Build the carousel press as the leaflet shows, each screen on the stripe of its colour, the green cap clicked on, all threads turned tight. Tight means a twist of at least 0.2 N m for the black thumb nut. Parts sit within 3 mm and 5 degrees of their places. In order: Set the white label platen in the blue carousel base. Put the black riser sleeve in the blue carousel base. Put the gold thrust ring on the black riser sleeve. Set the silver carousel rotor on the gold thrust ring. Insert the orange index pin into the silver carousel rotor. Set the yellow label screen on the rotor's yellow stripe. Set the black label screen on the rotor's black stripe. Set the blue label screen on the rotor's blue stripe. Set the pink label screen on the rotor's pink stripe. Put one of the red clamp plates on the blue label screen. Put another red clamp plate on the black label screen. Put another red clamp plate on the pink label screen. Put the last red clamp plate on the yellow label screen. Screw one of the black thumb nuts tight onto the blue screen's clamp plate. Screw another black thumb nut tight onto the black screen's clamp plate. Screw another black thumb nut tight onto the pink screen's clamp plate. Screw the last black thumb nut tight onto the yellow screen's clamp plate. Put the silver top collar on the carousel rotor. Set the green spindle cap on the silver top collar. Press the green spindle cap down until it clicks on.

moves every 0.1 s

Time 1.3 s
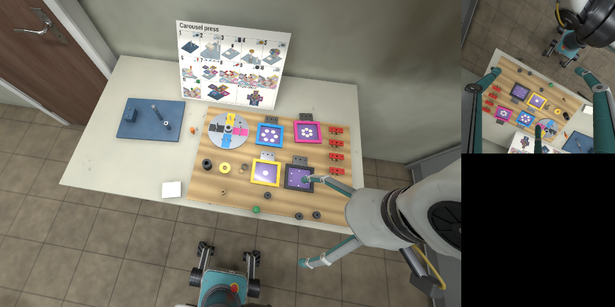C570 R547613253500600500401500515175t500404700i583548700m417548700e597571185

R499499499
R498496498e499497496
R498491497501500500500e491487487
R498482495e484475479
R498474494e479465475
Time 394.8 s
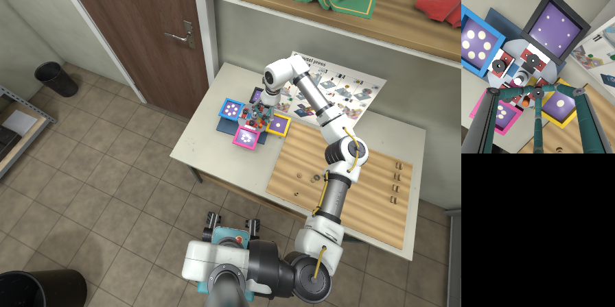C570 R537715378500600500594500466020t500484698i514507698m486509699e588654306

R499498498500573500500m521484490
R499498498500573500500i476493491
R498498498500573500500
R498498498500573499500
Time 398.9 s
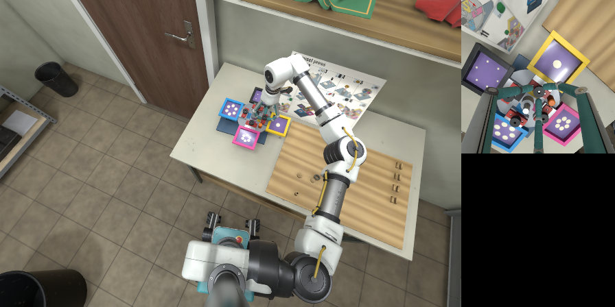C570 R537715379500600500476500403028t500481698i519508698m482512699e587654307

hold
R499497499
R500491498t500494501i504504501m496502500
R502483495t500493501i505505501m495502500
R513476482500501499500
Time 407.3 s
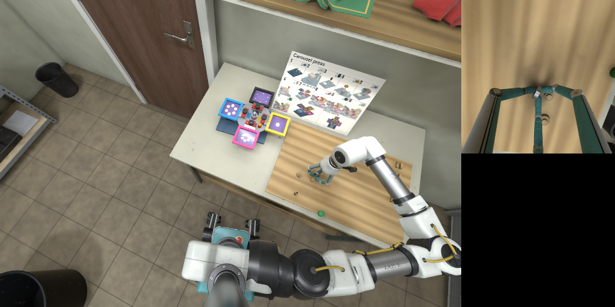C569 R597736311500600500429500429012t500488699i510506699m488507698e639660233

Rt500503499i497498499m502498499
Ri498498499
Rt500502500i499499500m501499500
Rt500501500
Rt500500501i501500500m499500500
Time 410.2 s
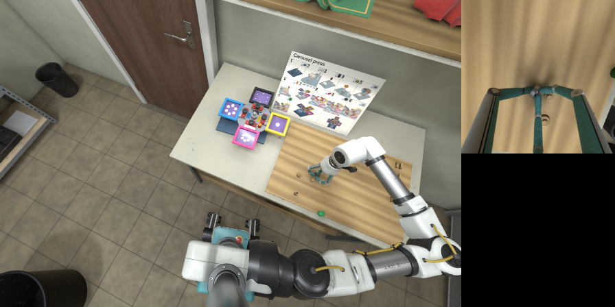C569 R597736311501600500429500429007t500487697i507505696m492505696e639660233

Rt500506499i494497498m506497499
Ri496497499
Rt500506499m504497499
Rt500503500i499498500m501498500
hold
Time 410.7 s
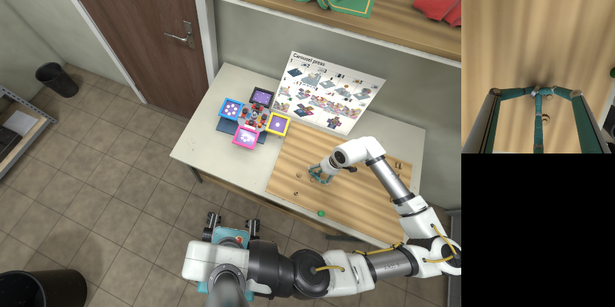C569 R597736311500600500429500429005t500488698i505504696m494505696e639660233

Rt500504499i498498500
Rt500504499i499498500
Rt500497500i505501501m495502501
Rt500487501i515507502m486507502
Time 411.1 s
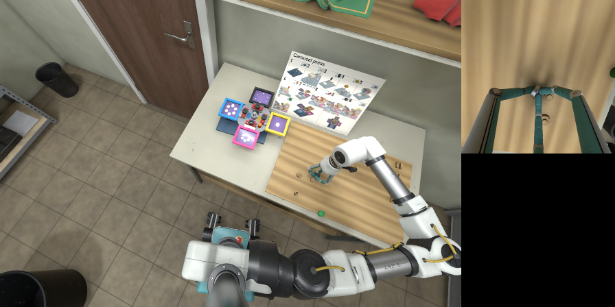C569 R597736311500600500429500429006t500488698i506505697m493505697e639660233

Rt500482501i520511502m480510502
Rt500483502i516509502
R499499499t500488501i511507501m489506501
Ri508504501m493504501
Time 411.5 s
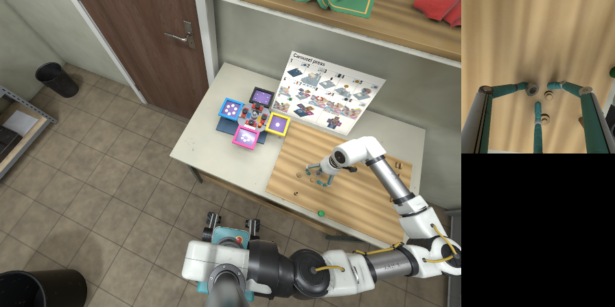C569 R597736311500600500429500429050t500467700i527516699m473515699e639660233

Rt500495500i506503501m497502501
Rt500500499i501500500m501500500
Rt500508499i492495499m508496499
R500499500t500515497i483490496m515491496
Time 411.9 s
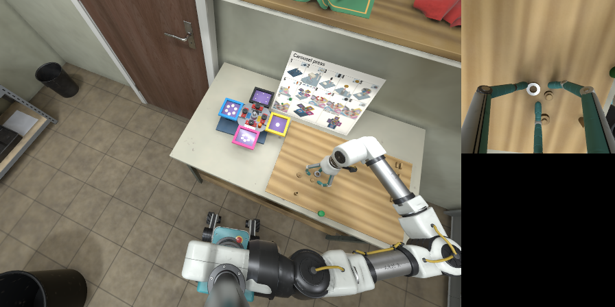C569 R597736311500600500429500429044t500470699i524514699m477514698e639660233

R501499501t500519496i476486493m522487493
Rt500495502i507504502m493504502
R501498502t500489503i515508504m486508504
R501498502t500489502i516509503m484509504
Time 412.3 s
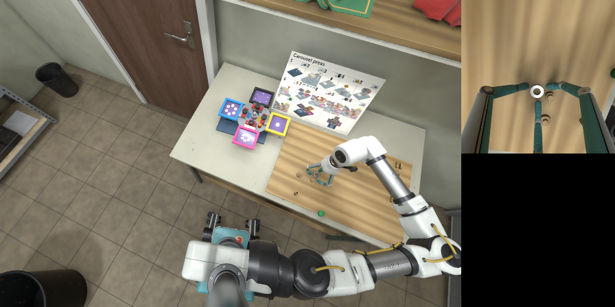C569 R598736312500600500429500429042t500471699i523513699m477513699e639660233

R502499502t500496501i506504501m494503501
R502499502t500501500
R502499503i499499500
R503499503
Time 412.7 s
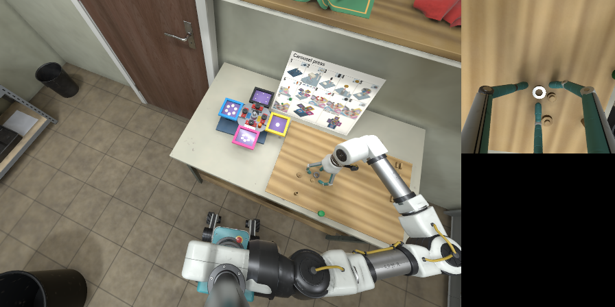C569 R599736313500600500429500429053t500468700i529517700m471517700e639660234

R503499504i499498500
R504499504i499499500m500499500
R504499504m501499500
R504499504
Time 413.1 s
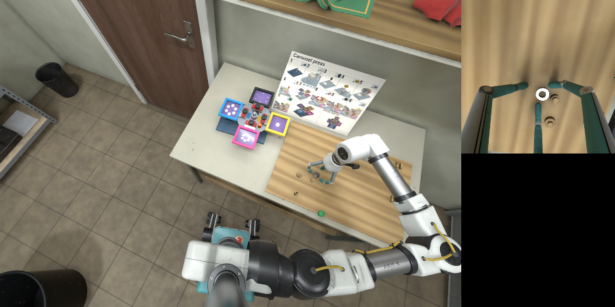C569 R601736314500600500429500429052t500468700i528516700m472517700e639660234

hold
Rm501499500
hold
Rm501499500
hold
Rm501499500
hold
Rt500501500i499500500m501499500
R498499498t500505500i495497500m505497500
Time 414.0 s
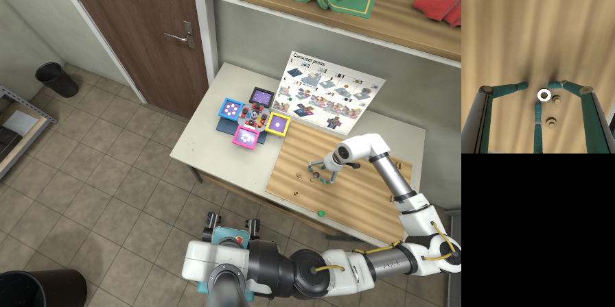C569 R601736315500600500429500429050t500469700i528516700m473516700e639661235

R497499497t500505500
R495499495t500501500i499499500m501500500
R494499494t500507498i492496498m508496498
R493499493t500512497i485492496m514492496
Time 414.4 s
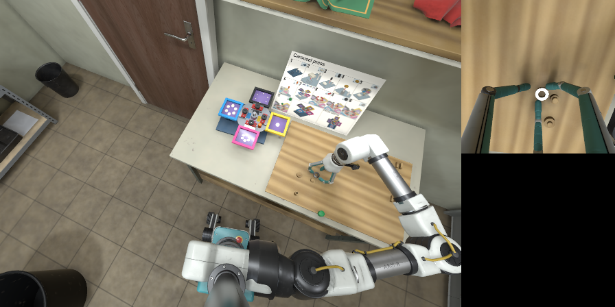C569 R600736314500600500429500429039t500474699i523513699m478513699e639660234

R494498493t500513496i484491495m515491495
R495498495t500495502i504503502m496503502
Ri505507502m495506502
R498499498t500491503i505507502m495507502
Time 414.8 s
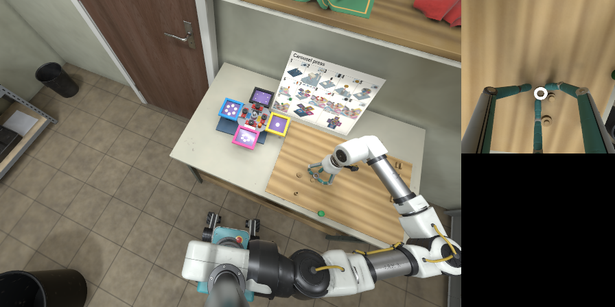C569 R599736312501600500429500429035t500477699i521512700m479512699e639660233

R498500499i502502500m498502500
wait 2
R499500499t500501500
Rt500507500i495497500m505497500
R499501499t500511500i490494500m510494500
Rt500504499i495497499m504497499
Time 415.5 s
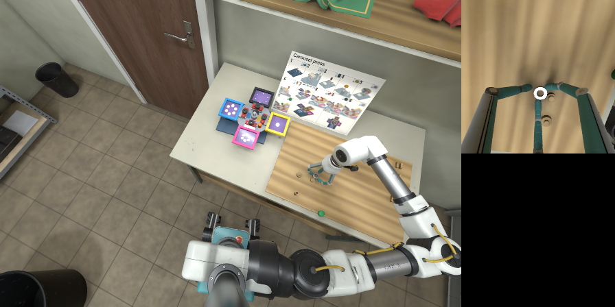C569 R599736312501600500429500429029t500481700i519511700m481511700e639660233

Rt500505497i491495497m508495497
Rt500506497i488494496m512494496
Rt500506498i488494496
Rm511496497
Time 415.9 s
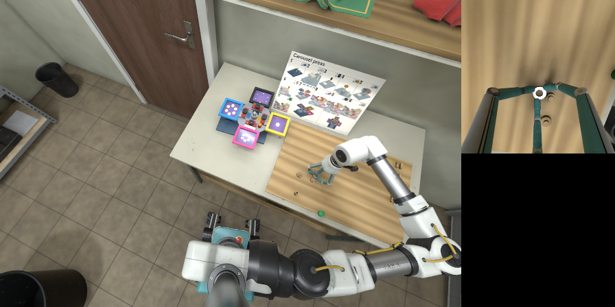C569 R599736312500600500429500429024t500485697i518509699m482508699e639660233

Rt500503499
hold
Ri488496497
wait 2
Rt500502500i494498499m506498499
R499499500t500499500i500499500m501500500
R499499499i501500500m499500500
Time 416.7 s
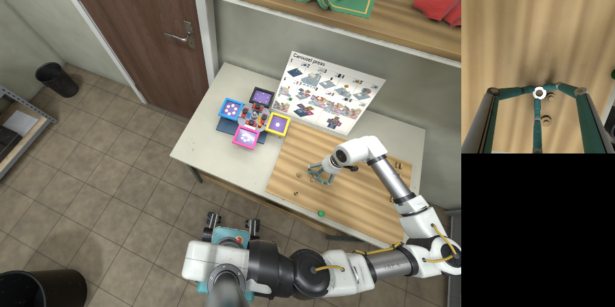C569 R599736312500600500429500429025t500484698i518509699m482508699e639660233

Rt500498500i501501500m498501500
R498499498t500498500i502502500
Rt500498500m498502500
R498499498i502502500m498502500
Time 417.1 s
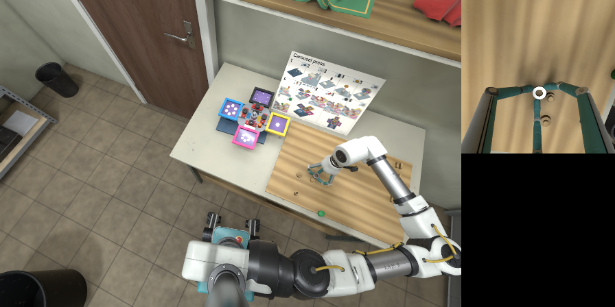C569 R598736312500600500429500429030t500482698i520510699m479510699e639660233

R498499498
hold
Ri501501500m499501500
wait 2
R499499498t500501502i496500501m504500501
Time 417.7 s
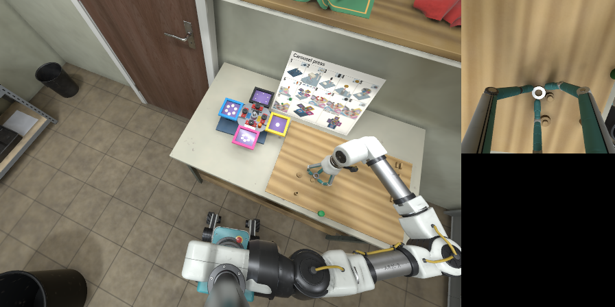C569 R598736312500600500429500429032t500481698i521511699m478511698e639660233

R498500498i491497501m509497501
Rt500502501
Rt500504500i499500500m500501500
Rt500505498i495498498m505499498
